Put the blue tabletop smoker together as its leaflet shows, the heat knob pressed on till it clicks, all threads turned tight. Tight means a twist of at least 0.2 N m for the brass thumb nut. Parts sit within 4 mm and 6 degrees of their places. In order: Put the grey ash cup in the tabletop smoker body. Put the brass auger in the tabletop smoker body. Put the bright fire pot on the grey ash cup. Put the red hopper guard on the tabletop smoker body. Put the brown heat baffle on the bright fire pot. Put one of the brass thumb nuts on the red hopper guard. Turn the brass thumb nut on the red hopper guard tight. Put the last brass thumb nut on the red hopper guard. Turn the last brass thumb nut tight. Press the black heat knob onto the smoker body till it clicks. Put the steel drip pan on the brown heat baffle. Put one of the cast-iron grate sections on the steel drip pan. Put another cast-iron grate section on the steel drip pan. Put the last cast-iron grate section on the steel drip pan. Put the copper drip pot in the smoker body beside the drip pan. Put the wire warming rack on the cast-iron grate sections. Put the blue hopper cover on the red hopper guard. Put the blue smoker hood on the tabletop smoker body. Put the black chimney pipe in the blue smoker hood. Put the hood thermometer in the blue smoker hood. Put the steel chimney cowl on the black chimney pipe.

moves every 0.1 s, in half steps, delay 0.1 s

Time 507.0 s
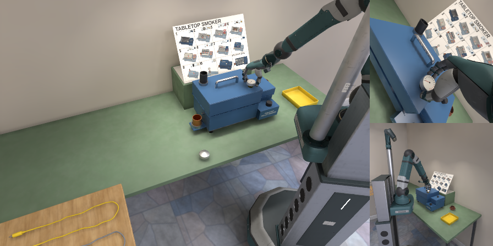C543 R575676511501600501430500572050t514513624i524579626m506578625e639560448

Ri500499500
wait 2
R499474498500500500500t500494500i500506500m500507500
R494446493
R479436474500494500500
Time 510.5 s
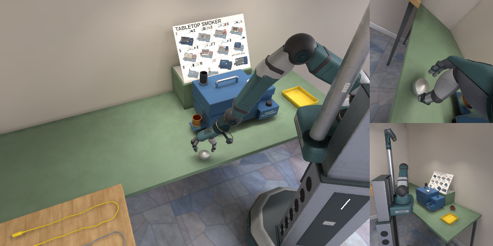C543 R515724440500600500401500512063t515508624i524586626m507586625e588595435

R498532501
R500526500500500500500
R502518499
R500510500
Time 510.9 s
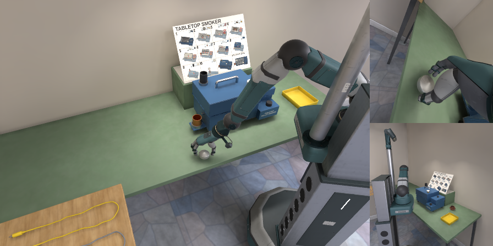C543 R515731440500600500401500511063t515508624i524586626m507586625e584600436

hold
hold
hold
Rt500506500i500497500m500495500
hold
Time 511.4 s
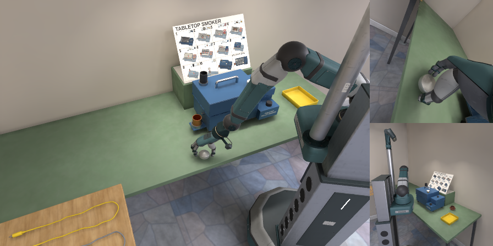C543 R514732440500600500401500511063t515508624i524586626m507586625e584601436

Ri500497500m500495500
Rt500504500i500496500m500495500
Rt500504500i500496500m500495500
Ri500496500m500495500
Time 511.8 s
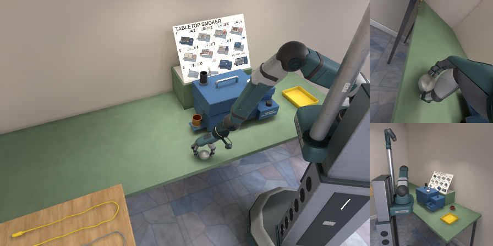C543 R514732440500600500401500511052t515514624i524581626m506580625e584601436

Rt500504500i500494500m500495500
Rt500499500i500494500m500501500
Ri500494500m500501500
Rt500507499i499497499m500496499
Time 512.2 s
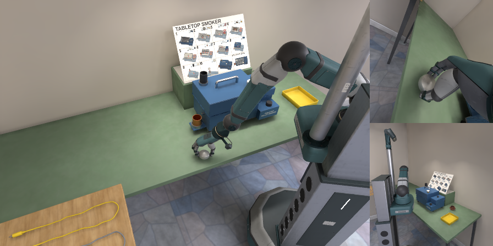C543 R514732440500600500401500511048t515514625i524576626m506578625e584601436

Rt501521496i499493498m500490497
Rt503532493i498487497m499485496
R501484502t503533492i499485497m499485496
R501460504i498484497m499484496
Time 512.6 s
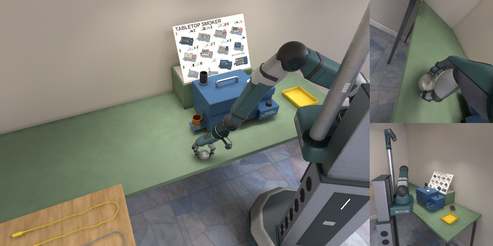C543 R514731440500600500401500511044t515517624i524576625m506576625e585600436

R501434512500502500500
R502416524500506500500t503532491
R502406539500508500500
R503406551499510498500
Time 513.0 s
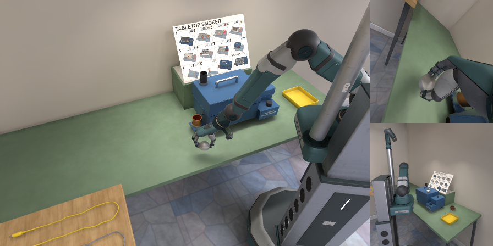C543 R515716444500600500401500514044t515517624i523575625m506576625e590591436

R501408560499512498500
R502410564500512500500
R502410564500512500500
R502410565500512500500
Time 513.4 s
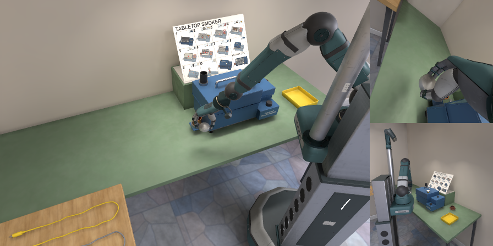C543 R515694458500600500403500524044t515517624i523576626m506576625e603578441

R503412567500512500500
R502416572500512500500
R502422578499514498500
R502426586500514500500t501531491
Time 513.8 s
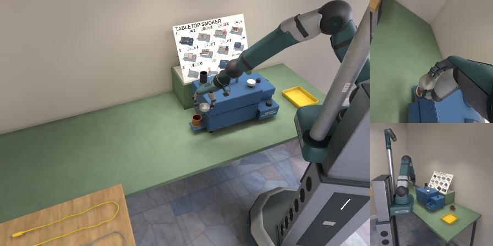C543 R515678471500600500405500532044t515517624i523576626m505576625e609573443

R503434592500514500500
R504440594500516500500
R504444596500516500500
R505446598500514500500
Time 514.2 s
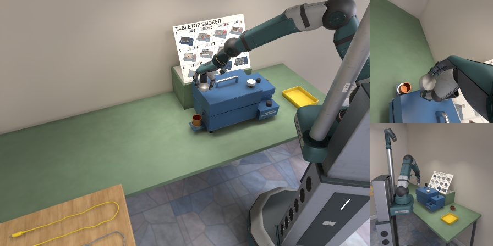C543 R515664490500600500410500543044t515517624i523576626m505576625e614571447

R505448598502514499500
R505452598500514500500
R504474588501514502500
R503506569501510502500
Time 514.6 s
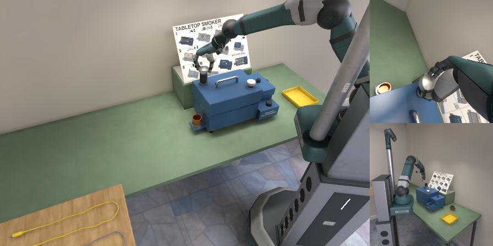C543 R515653510500600499415501552044t514517624i523576626m505576625e614573454

R503526545502506499500
R502530522
R502522508
hold
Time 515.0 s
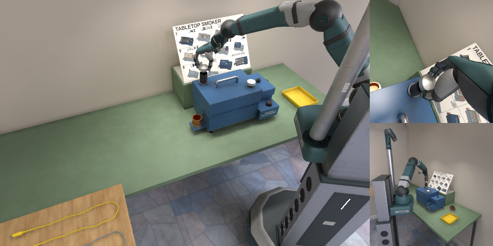C543 R515658518500600500417500556044t514517624i523576626m505576625e611577459

hold
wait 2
R500500500
R499504498502498501500
R499508498504496501500
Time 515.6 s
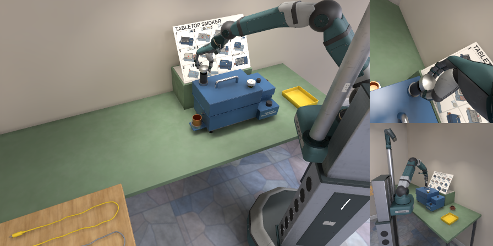C543 R516659519500600500417500555044t514517624i523576626m505576625e611577459

R501510498504496501500
R499510498
R499510498502498499500
R500510500
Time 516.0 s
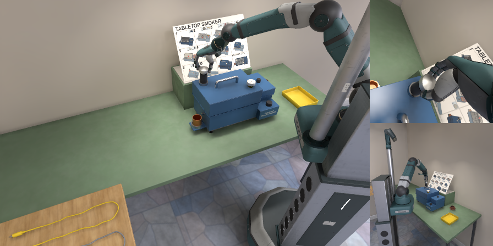C543 R515661518499600503416498553044t514517624i523576626m505576625e611577459

R500510500
R502512499
R502510499
Rm501483495
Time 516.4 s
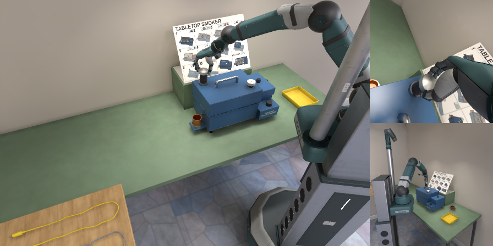C543 R515664518500600503415498553044t514517624i523576626m505576625e610578459

R500502500
hold
hold
Rt501520496i499490498m499490497
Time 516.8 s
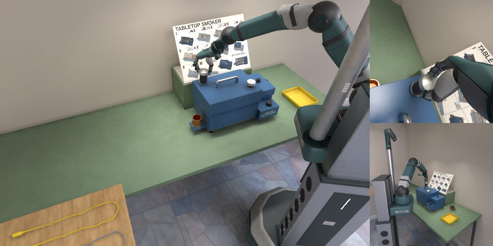C543 R515664518500600503415498553044t514517624i524575626m507576625e610578459

Rt500503500i500498500m500498500
Rt500498500i500502500m500502500
Rt500497500i500504500m500504500
Rt500493500i500508500m500508500
Rt501493500i500508500m500508500
